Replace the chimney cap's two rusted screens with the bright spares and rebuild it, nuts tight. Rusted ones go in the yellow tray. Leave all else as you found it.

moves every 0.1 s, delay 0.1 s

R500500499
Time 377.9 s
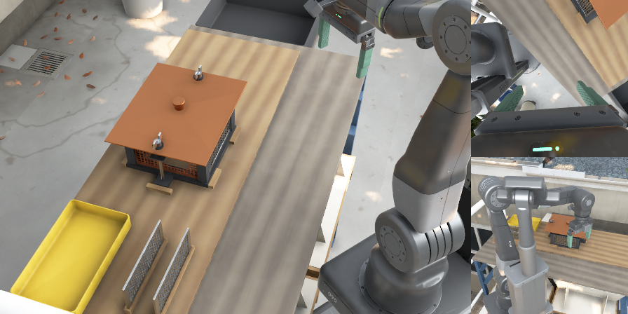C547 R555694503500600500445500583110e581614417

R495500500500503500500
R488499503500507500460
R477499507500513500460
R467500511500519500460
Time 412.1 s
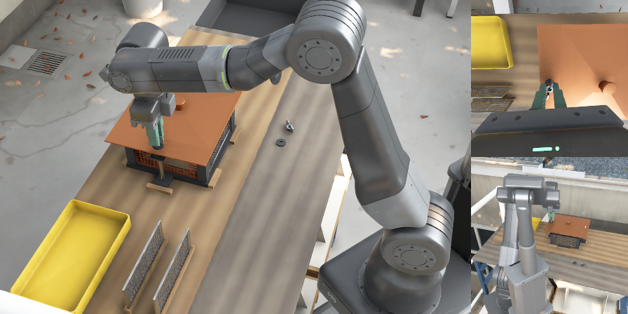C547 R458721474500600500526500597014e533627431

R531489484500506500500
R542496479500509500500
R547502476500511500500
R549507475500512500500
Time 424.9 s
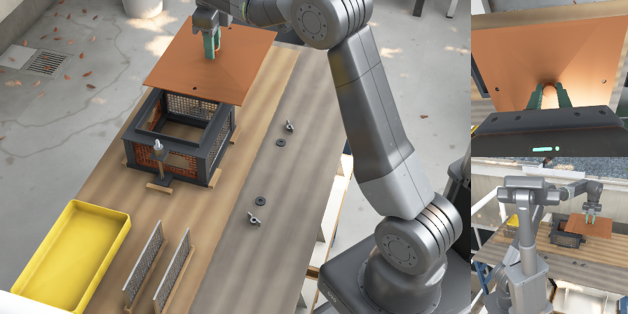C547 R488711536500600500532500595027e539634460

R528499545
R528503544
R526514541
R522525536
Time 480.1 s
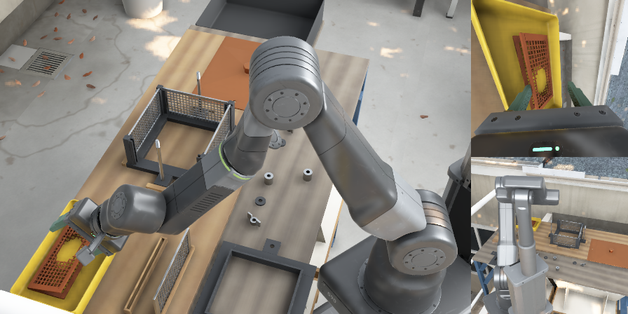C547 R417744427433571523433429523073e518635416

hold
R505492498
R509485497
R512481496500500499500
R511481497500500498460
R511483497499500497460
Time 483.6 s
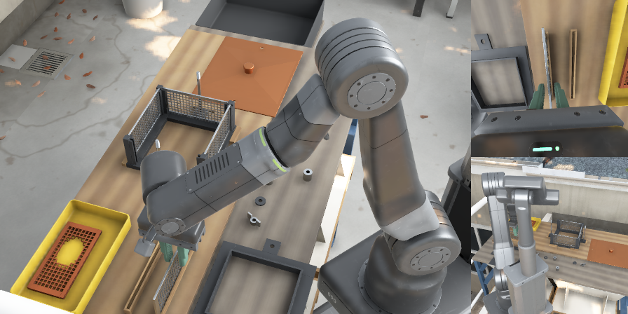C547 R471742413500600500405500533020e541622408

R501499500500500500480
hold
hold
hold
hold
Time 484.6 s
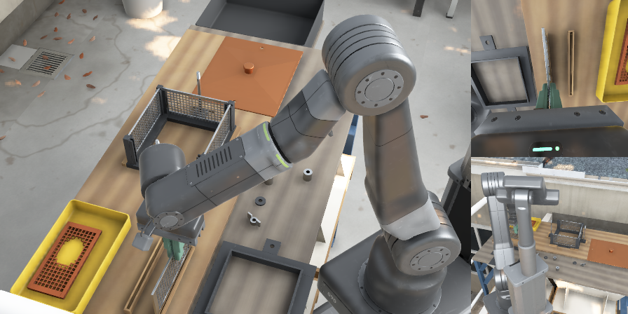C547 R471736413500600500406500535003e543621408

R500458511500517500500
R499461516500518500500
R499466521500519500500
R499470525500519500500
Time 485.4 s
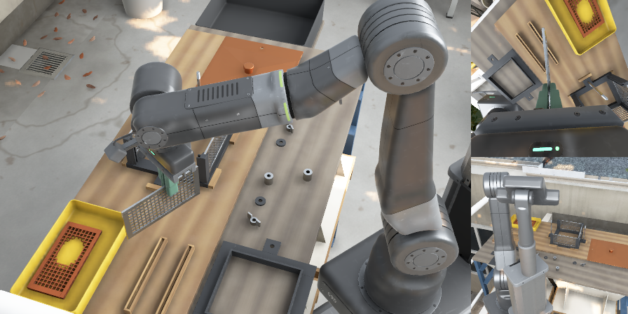C547 R469709431500600500438500579003e554618414

R498488533500518500500
R498490534500519500500
R498492534501519500500
R498494534501518500500
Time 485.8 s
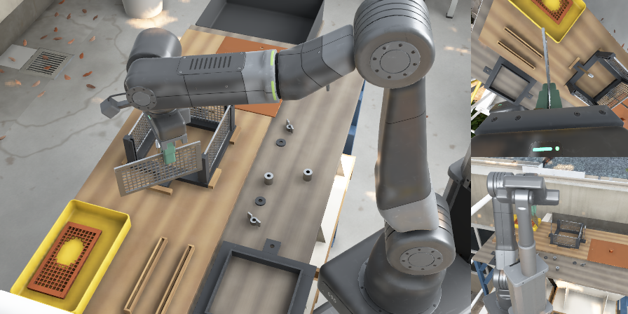C547 R468704446500600499463501593003e552618418

R498495535500518500500
R498496536500519501500
R498497536501519500500
R498498536501518500500
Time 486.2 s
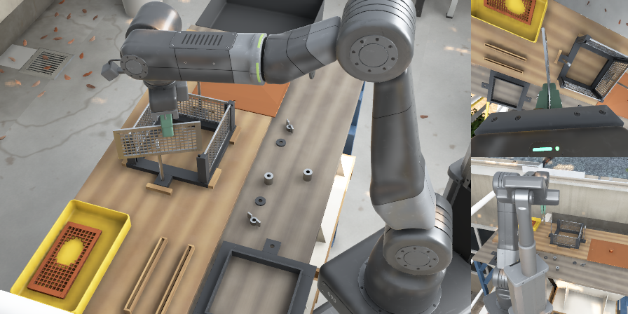C547 R467703462500600500490500600003e548620423

R498501536500517500500
R499504533500517500500
R499515522500516500500
R500526511501514501500
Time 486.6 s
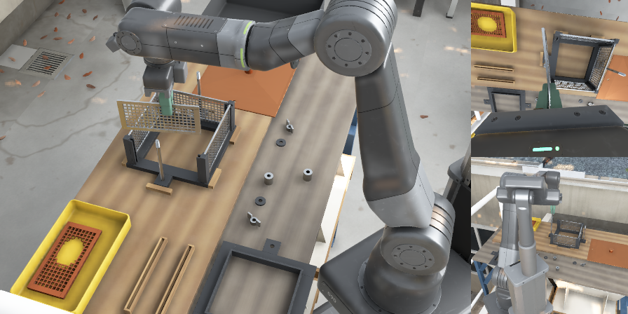C547 R466704477501600500517500599003e543623429

R500527504501511501500
R501521501500508500500
R501515499500505500500
R501509499
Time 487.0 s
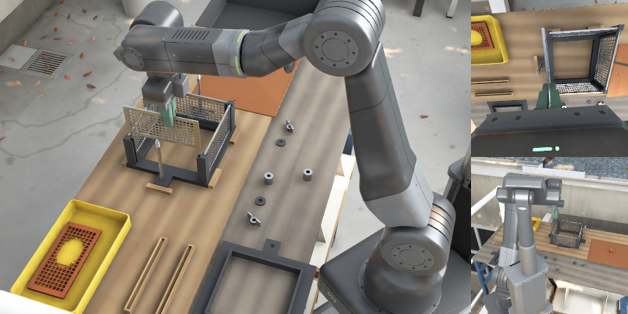C547 R465715479501600500531500595003e539625432

R501504499
R501501499500500500500
hold
hold
hold
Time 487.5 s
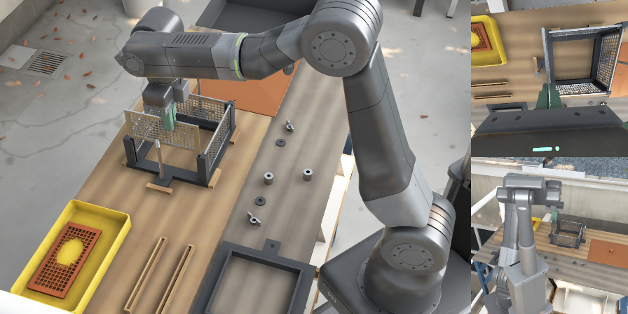C547 R465717479500600500532500595003e538625432

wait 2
R501504500
R502509500
R501509499
R501506499
R501504499
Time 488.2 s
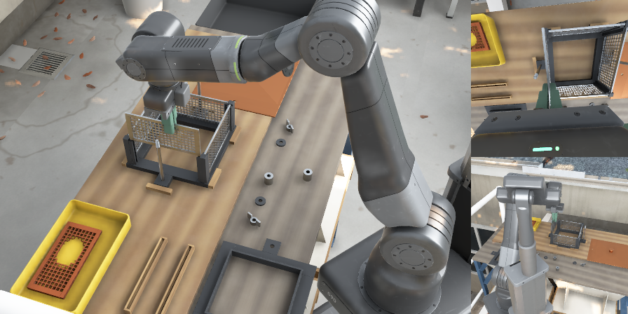C547 R466720479500600500532500595003e537625432

hold
hold
hold
R501506500
R501513500
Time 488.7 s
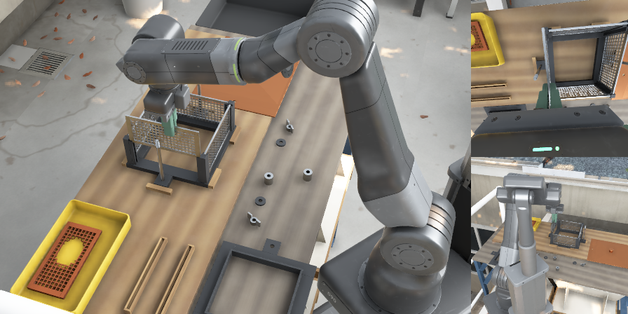C547 R466721479500600500532500595003e537626432

R501520499
R501523499
R501523499
R501520500
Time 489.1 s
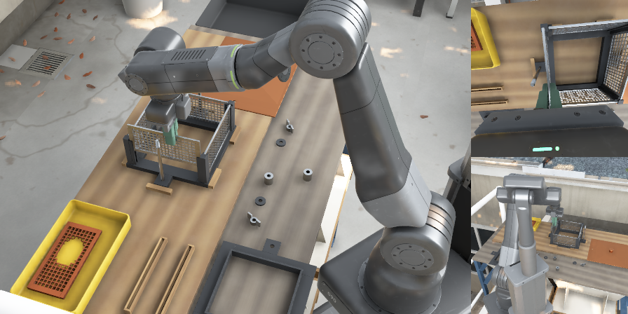C547 R466729479500600500532500595003e534627433

R501516499
R501512499
R501508499
R501506500500500500517
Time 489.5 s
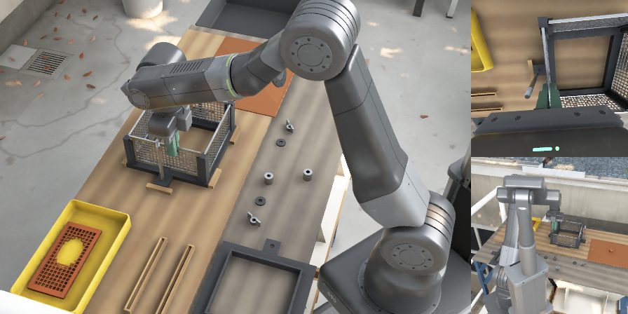C547 R466737479500600500532500595003e531629435

hold
hold
R501499499
hold
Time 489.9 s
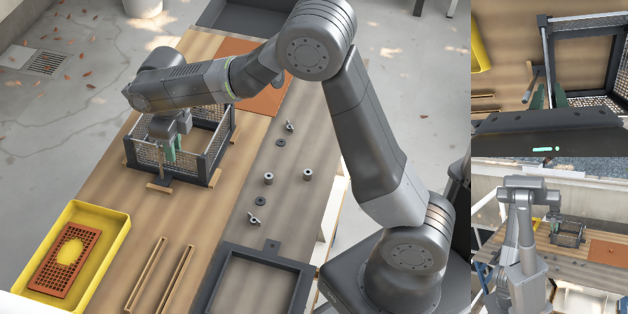C547 R466739479500600500532500595020e530630435

hold
hold
R501490500
R502481499
R504473495500496500500
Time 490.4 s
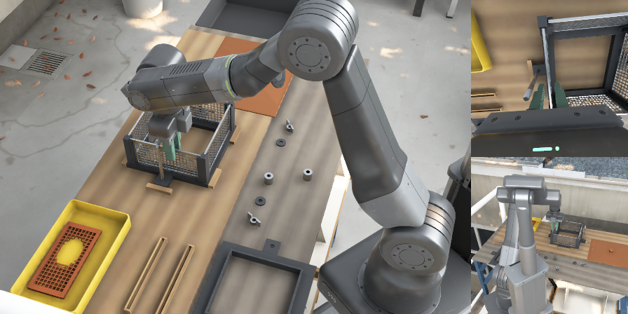C547 R466736479500600500532500595020e531629435

R508472489500492500504
R517480477500488500500
R526492466500484500500
R531498459500481500500
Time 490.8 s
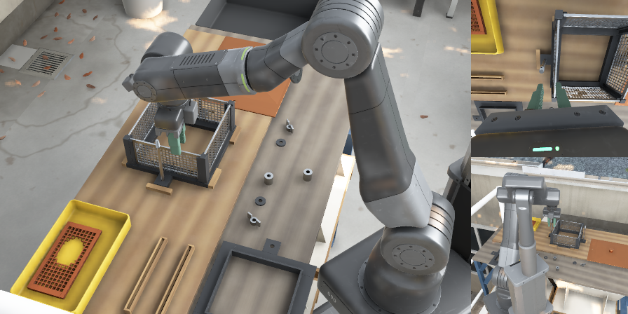C547 R471727472500600500519500598024e539625430

R532499457500479500500
R532500457500478500500
R533501457500477500500
R533502457500477500500
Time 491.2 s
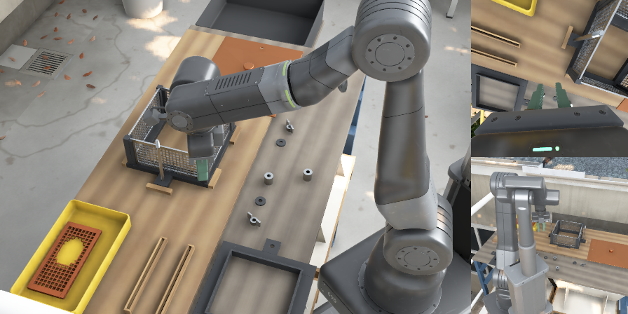C547 R484727453500600501487499599024e553618421

R532502457499477500500
R532503457499476499500
R532505457500476500500
R532506457500476500500
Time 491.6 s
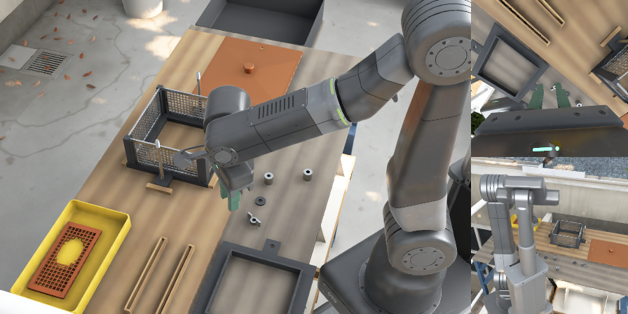C547 R498729435500600501453500588024e568615415

R532507457499476500500
R532510458499477499500
R531512458499478499500
R530516459500479500500
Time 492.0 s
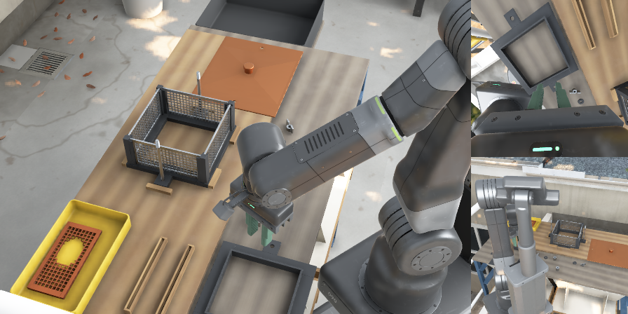C547 R512732417500600501425500566024e581614414

R529520461500480500500
R524523467499482500500
R517525475499485500500
R510524485499489499500
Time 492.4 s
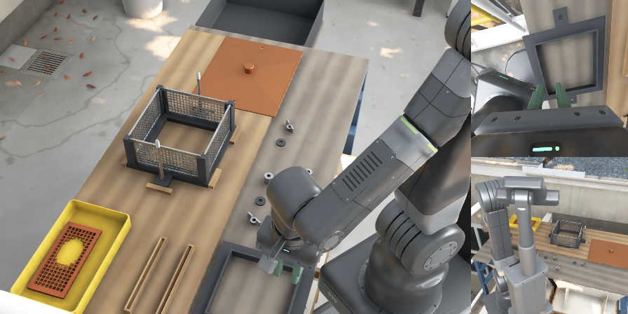C547 R524741402499600501409499542024e585614415

R505520492499493499500
R501515496499496500500
R501510498
R500505500500499500500
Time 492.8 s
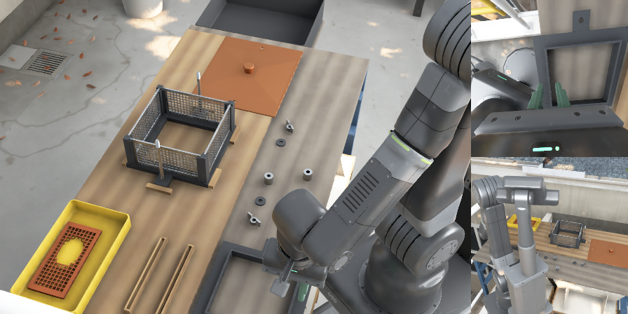C547 R526749398500600500406500533024e577614411

R500501500
hold
hold
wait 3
R499501500
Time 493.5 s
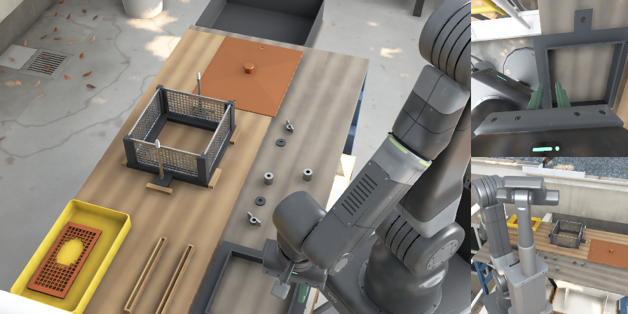C547 R526750398500600500405500532024e575614410

hold
hold
hold
R501505500
R501512500
